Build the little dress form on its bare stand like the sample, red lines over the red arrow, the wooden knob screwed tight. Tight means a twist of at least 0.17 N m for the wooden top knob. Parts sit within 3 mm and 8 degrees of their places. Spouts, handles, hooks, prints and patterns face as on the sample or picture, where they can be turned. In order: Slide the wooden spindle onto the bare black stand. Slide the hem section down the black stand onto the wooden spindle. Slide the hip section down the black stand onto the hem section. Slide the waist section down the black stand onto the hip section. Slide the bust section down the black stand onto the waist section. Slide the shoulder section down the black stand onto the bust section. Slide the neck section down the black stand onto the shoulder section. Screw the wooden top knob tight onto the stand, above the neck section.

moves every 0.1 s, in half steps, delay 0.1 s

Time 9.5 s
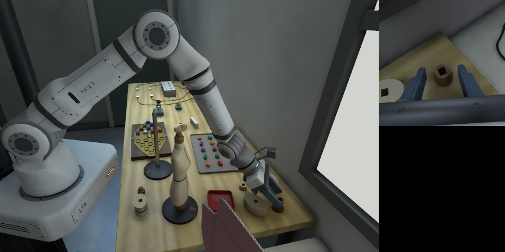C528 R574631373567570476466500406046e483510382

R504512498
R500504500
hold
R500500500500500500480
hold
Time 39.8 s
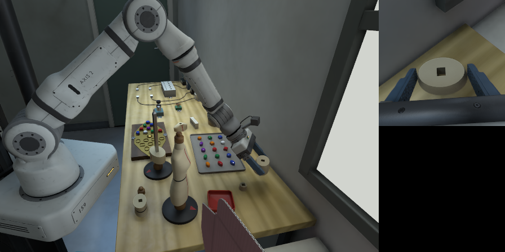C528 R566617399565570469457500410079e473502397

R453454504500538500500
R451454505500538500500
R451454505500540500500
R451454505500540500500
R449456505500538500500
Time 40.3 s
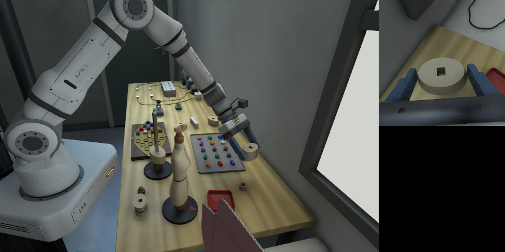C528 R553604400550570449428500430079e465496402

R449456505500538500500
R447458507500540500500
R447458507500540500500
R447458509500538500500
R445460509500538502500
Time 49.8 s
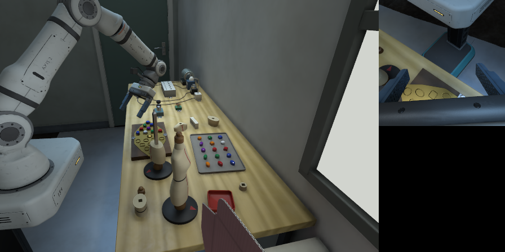C528 R439596459455569444422500562106e420498433

hold
hold
hold
hold
hold
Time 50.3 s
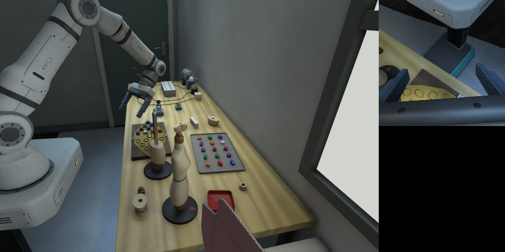C528 R438596459455569443422500562106e419497433

hold
hold
R503500472500496500461 B500500500
R505502442502492498500
R504506416504482496500
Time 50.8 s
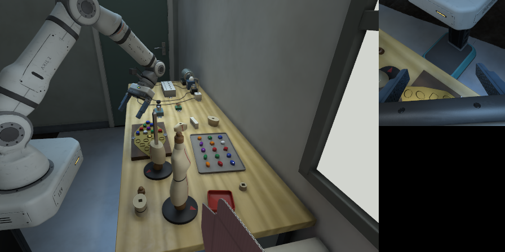C528 R438596455456569443421500561106e419497433

R503510404506472497500
R501514402506466497500
R501516400506464497500
R503518400506464497500
R503518402508464497500
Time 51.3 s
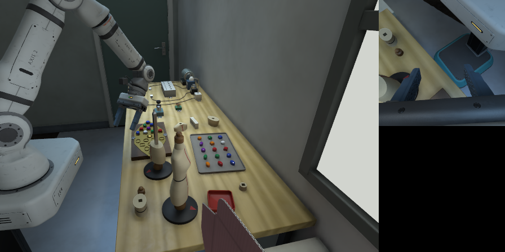C528 R439599430474574438407500538067e414487421

R505518404508464497500
R509520402508464497500
R515520405506464499500
R521520406506464499500
R529520408508464499500
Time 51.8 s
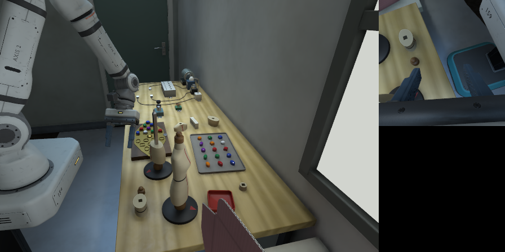C528 R442605404496579438400499506067e408479408

R538522411508464499500
R550526418508464501500
R559530425506466501500
R562538434506466501500
R562546443506468501500
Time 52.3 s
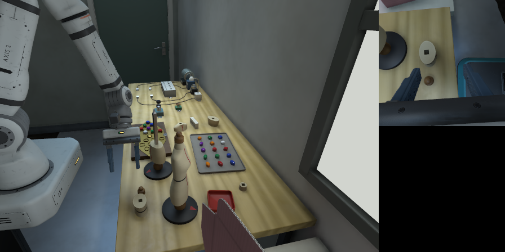C528 R453612382513583446403499475067e411477397

R550554456504476500500
R535554469502486500500
R517536486
R506512497500498498500
hold
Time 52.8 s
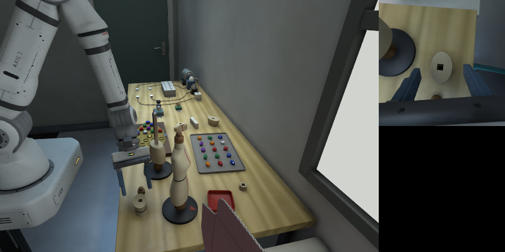C528 R462623374520585451408499460067e425483394

R500498500
hold
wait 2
R502498498
hold
hold
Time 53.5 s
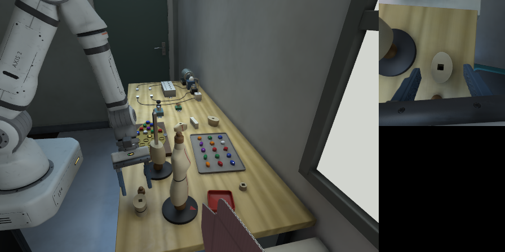C528 R462623374521585452408499460067e425483394

hold
R502520496
R505540490
R507550489
R505544488502500500487
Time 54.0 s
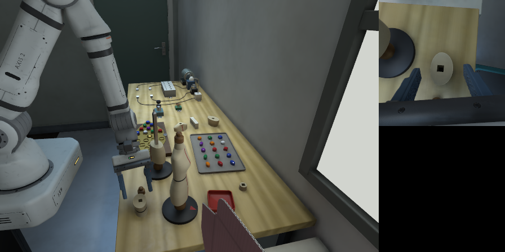C528 R463627373521585452408499460067e430486395

R503532490
R503522492
R502512496
R500504498
hold
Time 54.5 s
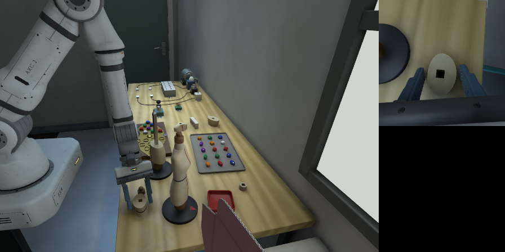C528 R464635371520585452408500460054e438492395

R498500500500500500480
hold
hold
hold
hold
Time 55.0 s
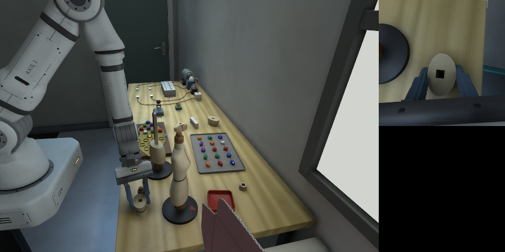C528 R464635371520585452408500460040e438492395

R500498500500500500493
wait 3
R500468500
R500436502498498502500
R497408506500496500500
R501396512500492500500
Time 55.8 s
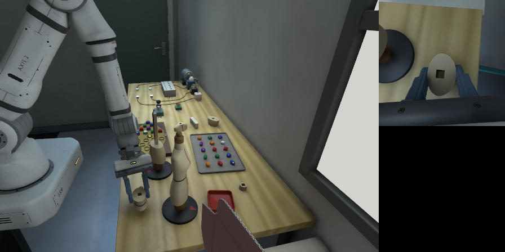C528 R464626371521585452409499459040e432487393

R504388518500490500500
R504388524500488500500
R505390531500486500500
R507392537498486502500
R508394543498486502500
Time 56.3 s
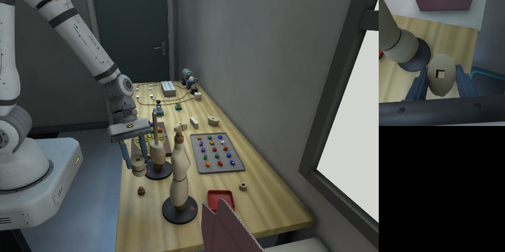C528 R465597377526585455414500450040e401472386

R509398551500486500500
R511402557500486500500
R512408565500486500500
R515420578500486500500
R516434590500486500500
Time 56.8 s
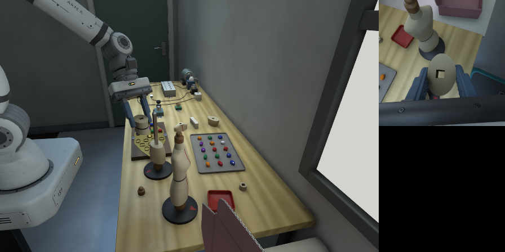C528 R468571393532585458421499439040e381469381

R517458598500488500500
R519484600500488500500
R516504586
R512512561502496500500
R505510533
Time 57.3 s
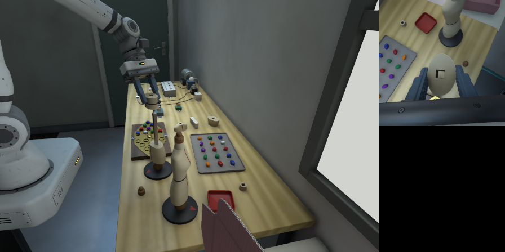C528 R472565416535585460427499432040e387470387

R501504510
hold
hold
R502508498
R502518496500500498500
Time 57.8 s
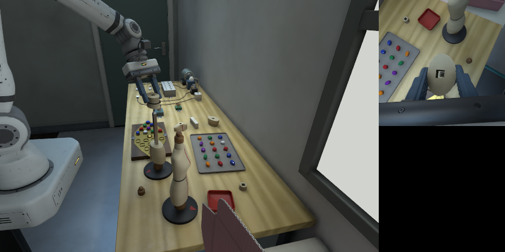C528 R472566419536585462427500432040e389470389

R500524498
R498524498
R500524500
R500524500
R500528500
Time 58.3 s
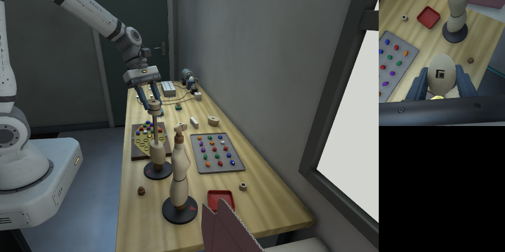C528 R473572418536585462427500432040e391471391

R500534500
R500544500
R500556500
R500570498
R502578500
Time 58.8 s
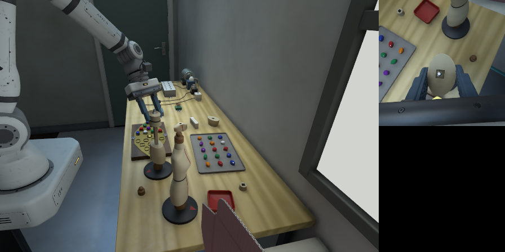C528 R472584419536585462427500432040e396472395

R500578500
R500570500
R500554500
R500538500
R500522498
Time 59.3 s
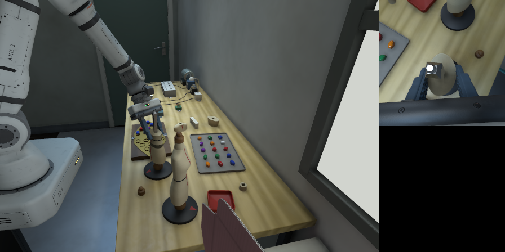C528 R472602419536585462427500432040e407477404

R500512500
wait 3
R500500500
R500502500500500500518
hold
hold
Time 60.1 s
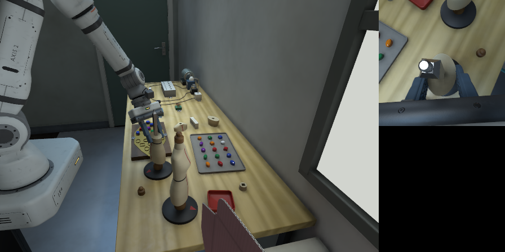C528 R472604419536585462427500432040e409478406

hold
hold
hold
R500496502500500500510
R493476515
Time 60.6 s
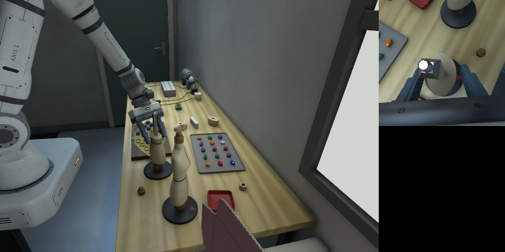C528 R472604419536585462427500432058e409478406

R485456537
R486450565500494500500
R496458590500488500533
R512474606500478502500
R524490611500470502500
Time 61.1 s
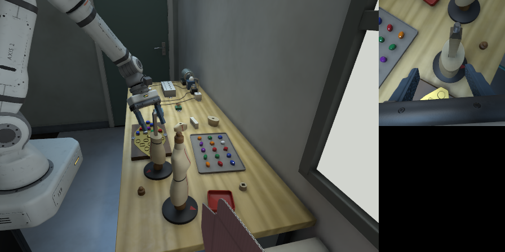C528 R470595431538585463430500429077e403477407

R534504608500466500500
R540510606502464500500
R546516605502464500500
R551518603502464500500
R557522598500464500500
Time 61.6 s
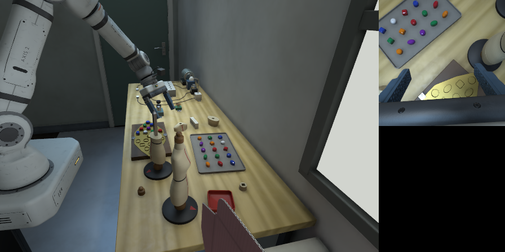C528 R479596460546585476454500411101e408483419

R561522596502462500500
R566522591502462500500
R570522587502464500500
R575524583500464500500
R579526582500464500500
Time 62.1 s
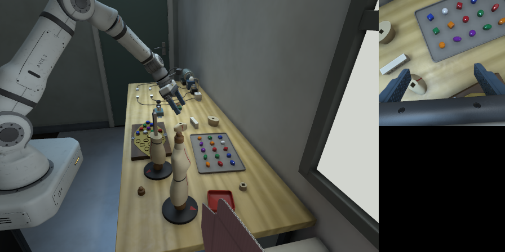C528 R495601484551586492485499401101e418495431

R579526578502464500500
R581528574502464500500
R582530568502464500500
R582536564502464500500
R581540560500464500500
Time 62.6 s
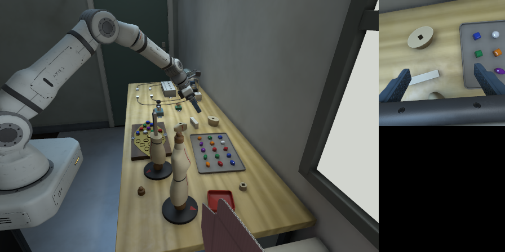C528 R515609505550586508517499402101e431512439

R575546553500468500500
R563554540502476500500
R548554525502486500500
R527534513
R510512503500498498500
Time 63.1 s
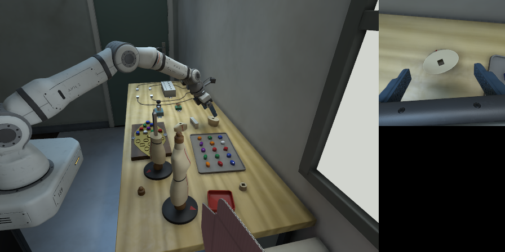C528 R532621517545587520540500409101e444536444

hold
hold
R506520503
R511540507502500500500
R513550507
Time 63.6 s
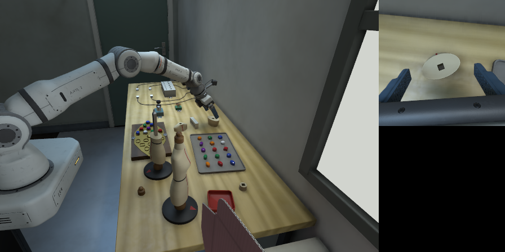C528 R534624518546587520541500409101e445540445

R513542507500500500487
R510532505
R506524503
R502512500
R500502500
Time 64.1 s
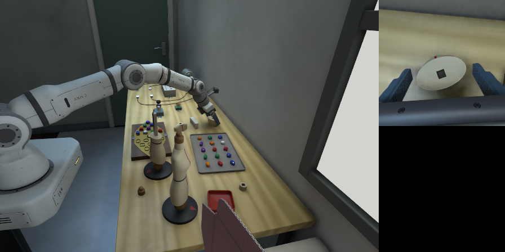C528 R537634519545587520541500409092e447551447

hold
R500500500500500500480
hold
hold
hold
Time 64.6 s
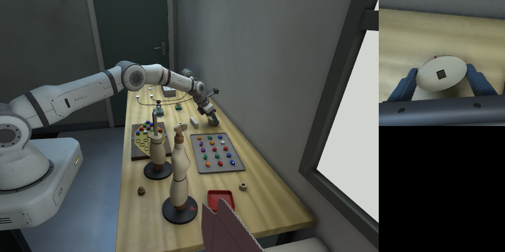C528 R537635520546587521541500409073e447551447

hold
R500500500500500500493
R500500500500500500504
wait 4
R493472489
R486444477502502500500
R479426462502516498500
R474436453500530500500
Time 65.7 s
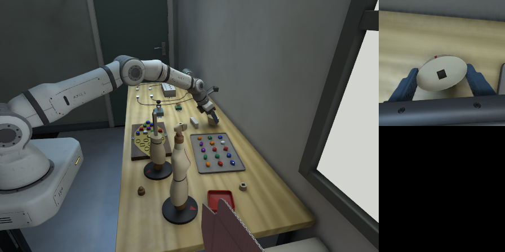C528 R536630518546586521541500409072e446544445

R476450458498538500500
R480460460498540500500
R482464460500540500500
R480464460500540502500
R478466460500540502500
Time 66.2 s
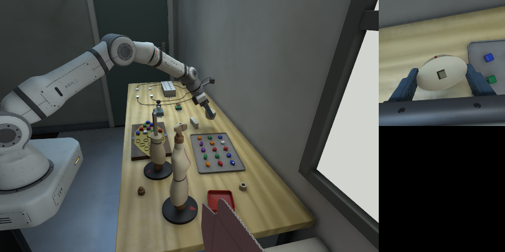C528 R530617506550586506510501401072e440527443

R477466462500540500500
R478468460498540500500
R478468460498540500500
R478468460500540500500
R476468460500540500500
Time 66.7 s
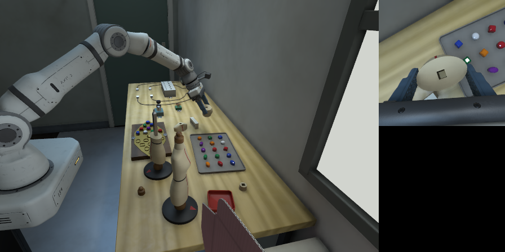C528 R524608496549586487474500403072e436520441

R476470460500540500500
R476470460500540500500
R476470460500540502500
R474470459500540502500
R474470459500540500500
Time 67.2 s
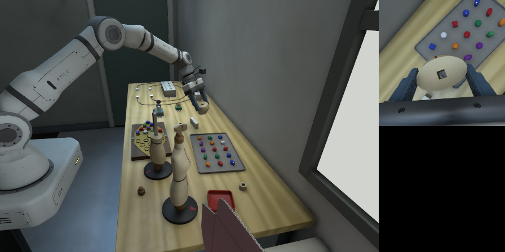C528 R518600485541587471441501419072e434515439

R474472459498540500500
R474472459498540500500
R474472459500540500500
R474472457500538500500
R472472459500538502500
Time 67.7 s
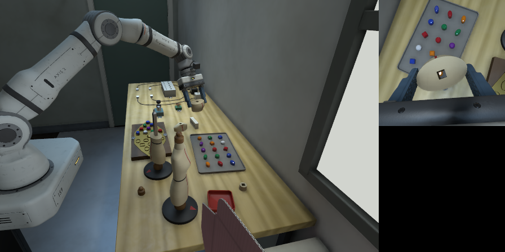C528 R511592475528586458416501446072e433510436

R471472461500540502500
R471474461500540500500
R472472459500540500500
R472472459500540500500
R471474461500540500500
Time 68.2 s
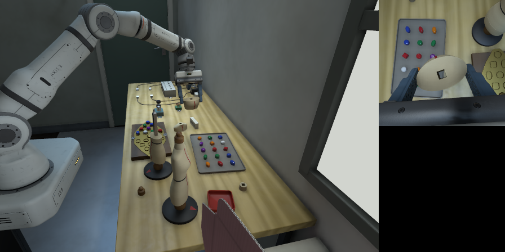C528 R504585464511587451402501479072e432506431

R471474463500540502500
R471476461500540502500
R471476461500540500500
R471476461500538500500
R471474461500538502500
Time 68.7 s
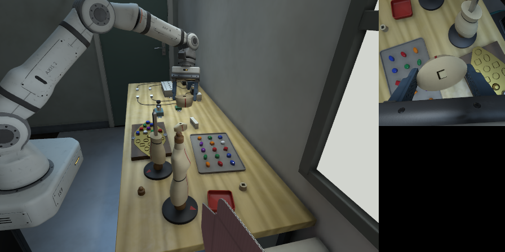C528 R497579454493587451401501516072e432501425

R471476461500540502500
R471478461498540500500
R469478463498540500500
R469476463500540500500
R471478463500540500500
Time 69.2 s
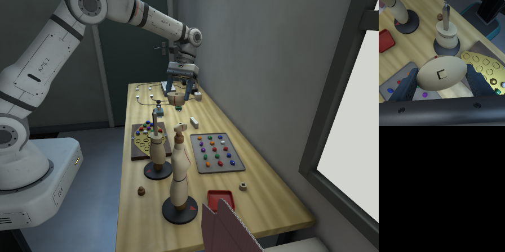C528 R489573444476586456413501550072e430495417

R471480461500538500500
R471482461500538502500
R471480461500540502500
R471482463500540500500
R471484463500538500500
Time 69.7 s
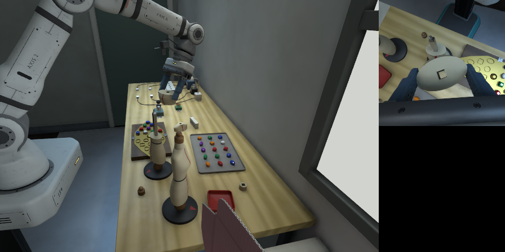C528 R481568434461586468437501577072e427488408

R470486459500540500500
R470488455500538500500
R468496453500528500500
R470500457500518500500
R482502474
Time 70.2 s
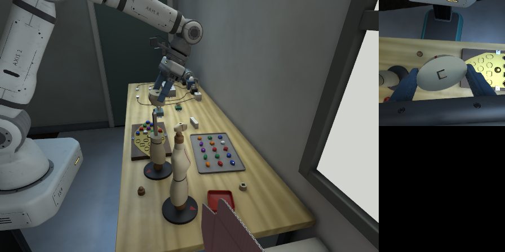C528 R473565422453587482465500594072e420481398

hold
R500500500
hold
R498500498
R500508500502502500500
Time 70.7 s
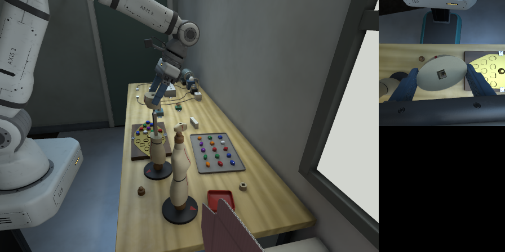C528 R471565419453586484469501595072e418480395

R500518502
R500524500
R498526500
R500524500
R500524500
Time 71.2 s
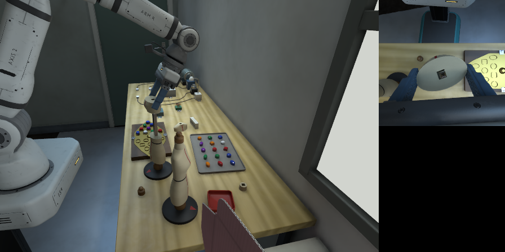C528 R471570419452587485469500595072e420480396

R500526500
R500532500
R500542500
R500554500
R500562500
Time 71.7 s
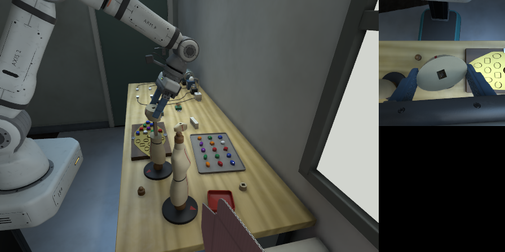C528 R471578419452587485469500595072e423482397

R500562500
R500552500
R500536500
R500522500
R500512500
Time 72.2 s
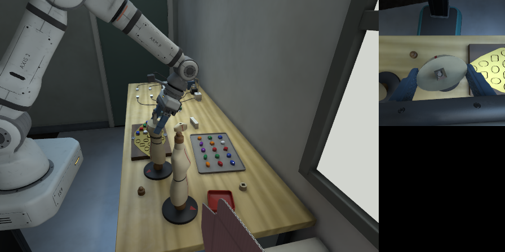C528 R471592419452586485469500595072e429486399

hold
hold
R500502500500500500519
hold
hold
hold
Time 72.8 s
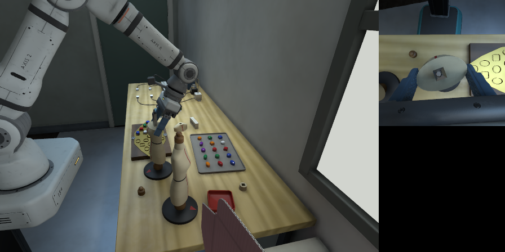C528 R471594419452586485469500595073e429487400

hold
hold
hold
hold
R513474511500500500510
R528452525500498500500
